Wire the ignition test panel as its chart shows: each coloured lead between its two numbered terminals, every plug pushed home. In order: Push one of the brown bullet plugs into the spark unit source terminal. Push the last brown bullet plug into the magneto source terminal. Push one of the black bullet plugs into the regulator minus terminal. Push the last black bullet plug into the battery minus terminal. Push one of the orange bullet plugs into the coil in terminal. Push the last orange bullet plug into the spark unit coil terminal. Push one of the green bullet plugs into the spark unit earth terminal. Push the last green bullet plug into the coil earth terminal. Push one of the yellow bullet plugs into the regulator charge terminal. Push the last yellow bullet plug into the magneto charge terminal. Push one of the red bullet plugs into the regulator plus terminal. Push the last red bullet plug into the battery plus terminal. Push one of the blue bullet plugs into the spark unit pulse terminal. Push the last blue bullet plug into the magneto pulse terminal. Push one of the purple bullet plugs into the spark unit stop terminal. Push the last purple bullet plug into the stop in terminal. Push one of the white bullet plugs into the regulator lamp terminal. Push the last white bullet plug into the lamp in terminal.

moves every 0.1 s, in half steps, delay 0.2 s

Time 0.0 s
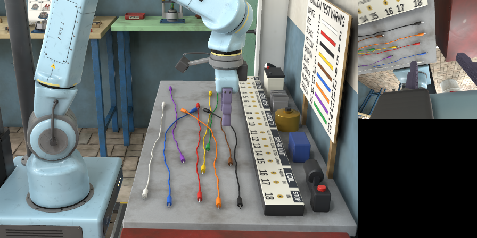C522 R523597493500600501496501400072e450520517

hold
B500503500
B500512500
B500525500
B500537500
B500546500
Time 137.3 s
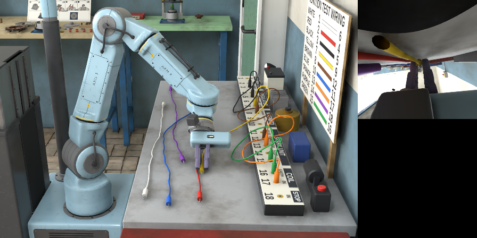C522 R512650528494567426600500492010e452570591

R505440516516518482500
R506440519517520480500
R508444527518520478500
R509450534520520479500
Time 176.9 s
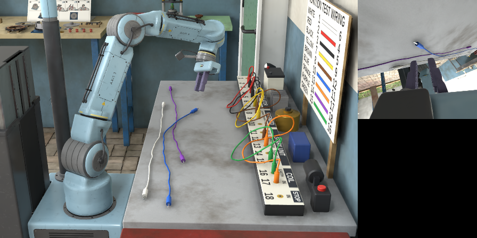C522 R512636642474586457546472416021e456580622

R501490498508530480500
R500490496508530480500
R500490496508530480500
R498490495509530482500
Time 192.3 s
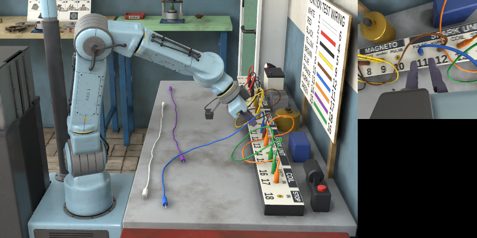C522 R551636575566575497496500400021e444571557

R465456502e461504462
R464454499e460508461
R454444501e453508461
R443432501e444512459
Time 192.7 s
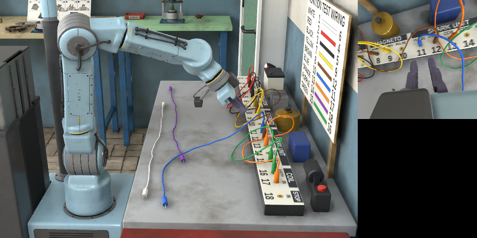C522 R543627576566575497496500400021e434570555

R434424501e441514458
R430424504e440514468
R431430502
R436438502500500500500
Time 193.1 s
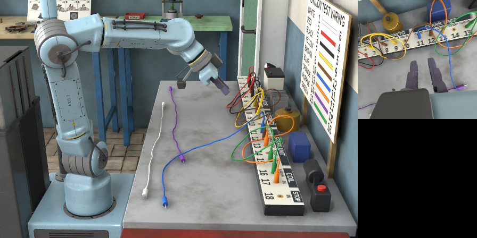C522 R530612576566575497496500400021e423572547

R450452501
R465464502
R484480501
R494494499
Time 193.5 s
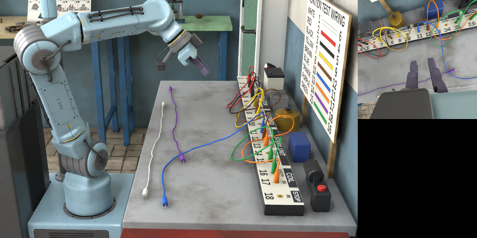C522 R517599577566575497496500400021e412575542

hold
R500500500
hold
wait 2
R498498499
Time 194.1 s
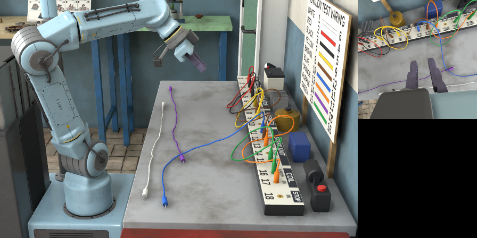C522 R516598577566575497496500400021e410576542

R495496497497500501500
R492496498e489496512
R492496498499502502500e487494520
R492494498499502502500e486494522
R492494498498502504500e485494524
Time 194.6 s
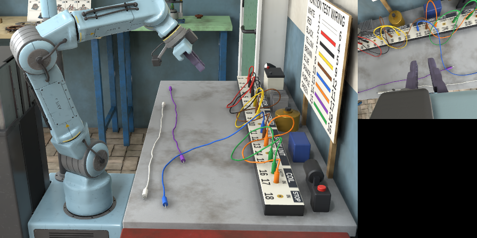C522 R514597576565576496496499400021e409575543

R489494499e486492527
R490494502498500504500e485494528
R488494501498502504500e486494531
R491496500497502505500e487492534
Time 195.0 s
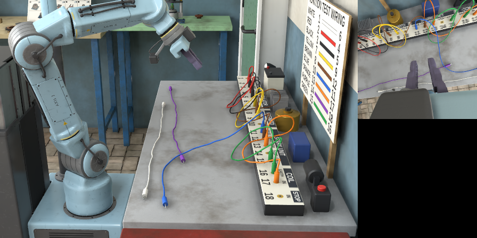C522 R512596576564577495494498400021e406574548

R493496501e489490537
R494496503498500504500e491492538
R494498503497502505500e493492539
R496500503499502506500e497492539
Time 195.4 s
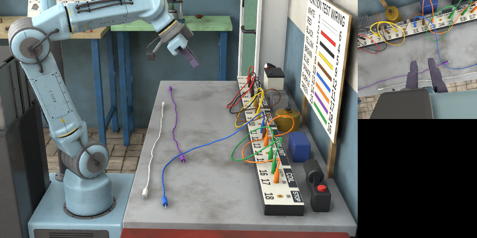C522 R510595576561579493494496400021e403572555

R498500504499500506500e500492538
R501500503499500506500e502492539
R503502504501500507500e505494539
R504504502501500507500e506494535
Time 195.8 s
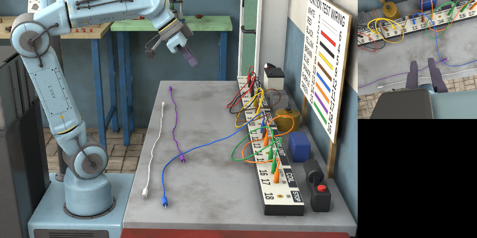C522 R510594577558581492494494400021e402571564

R505504503502500505500e509494534
R508504502502498505500e510494532
R509504500502498505500e512496529
R509506500502500505500e514496525
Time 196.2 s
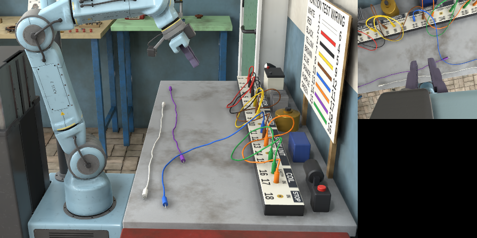C522 R511595578554584493494495400021e403569572

R509506500503500504500e513496523
R510506498503498504500e514496521
R510504498503498504500e514496516
R508504497503500504500e513498514
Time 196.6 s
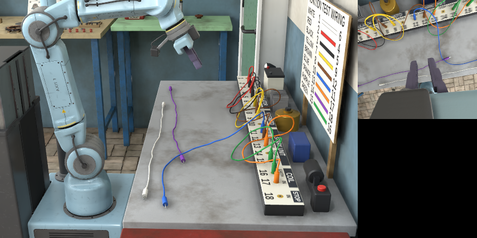C522 R513596578551586495495497400021e406568578

R508506497504500502500e511498513
R508504497504500502500e511498510
R505502498e510498507
R504502500502500501500e506500505
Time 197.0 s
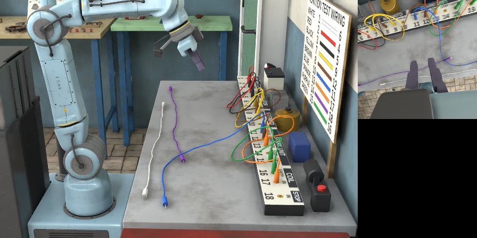C522 R515597577549587497496499400021e409568581

R503502499e504500505
hold
hold
hold
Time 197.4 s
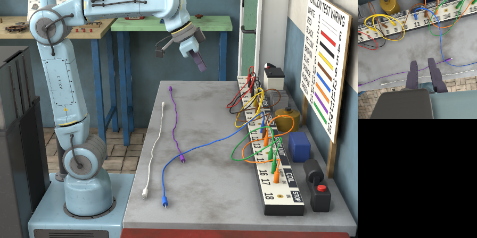C522 R516598577548588498495500400021e411567583

R497504489497494505500
R492508477493490510500
R489512465489484512500
R485512460484480517500
R483514455484478518500
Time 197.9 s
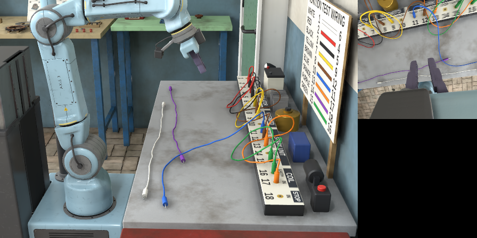C522 R515599574545589497499497400021e411567582

R482516452483476520500
R483516450480476521500
R483516450480478521500
R481516450483476520500
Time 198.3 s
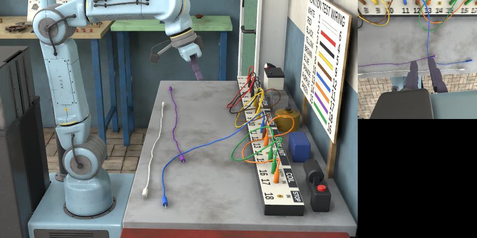C522 R511602565534594493517486402021e414567581

R481516450483476520500
R482516452481478519500
R482516452481476519500
R482516452483476520500
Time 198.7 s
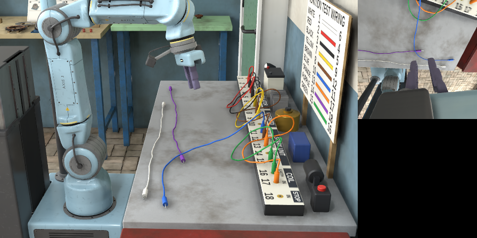C522 R507605554521596485538477410021e418566580

R483516450482476522500
R485514451481476519500
R483514450481478519500
R481514450481478519500
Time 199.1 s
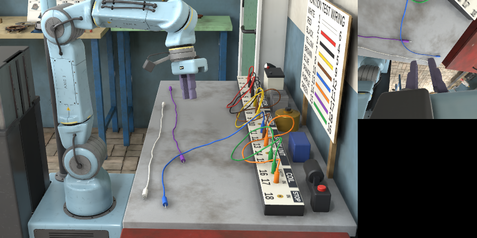C522 R504609543510596474557473423021e420566580

R483516450483476520500
R482514452483476520500
R482514452481476519500
R482514452481476519500
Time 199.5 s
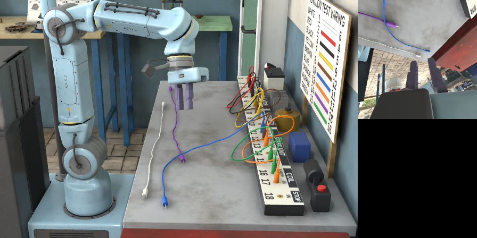C522 R500612532502593462574473438021e422566580

R483514450481476519500
R483514450483476520500
R483516450483476520500
R485516451481476519500
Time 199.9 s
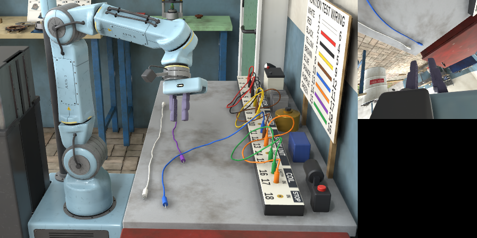C522 R496615521497586449587478457021e423566579

R486518454481478519500
R485522456481476519500
R486526459483476520500
R487528464484478518500
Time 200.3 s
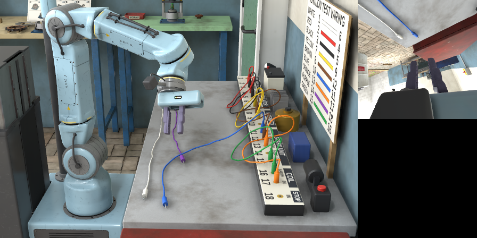C522 R493619510495577437596487476021e423566579

R492532473485482515500
R494532486491488509500
R497528494496494503500
R499518497
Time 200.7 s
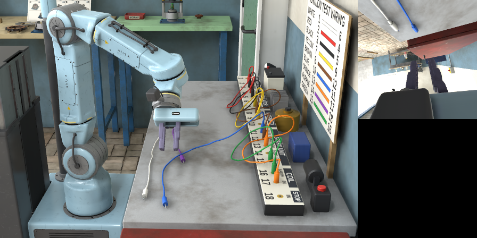C522 R490625502496568427600499493021e425566578

R500508500
hold
hold
hold
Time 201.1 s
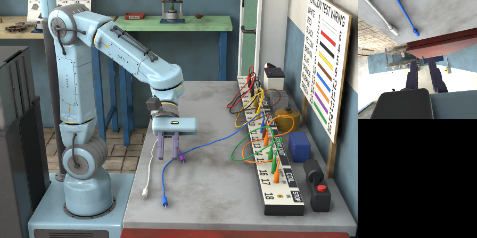C522 R490630501497567426600500496021e426566578

R498514490500496500500
R498532478500492500500
R496550464499488502500
R496560457500484500500
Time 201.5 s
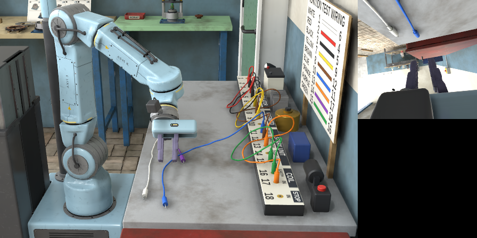C522 R489632500498567426600500498021e426566578

R495560461500484500500
R495552470500486500500
R497542480
R498532487501496498500
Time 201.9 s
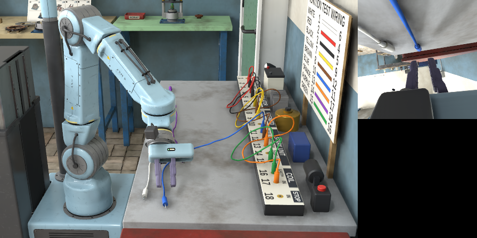C522 R489644491506567426600501509021e433567575

R499522493
R499516497500498500500
R502510501
hold
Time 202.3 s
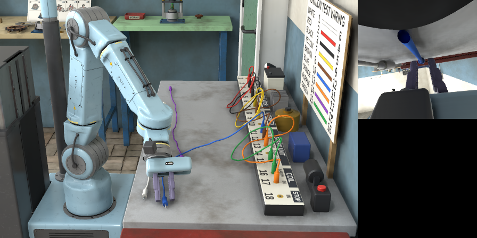C522 R488651489509567426599500512021e438567573

hold
R500506500502500501490
R500506500502500501490
R500506500502500501490
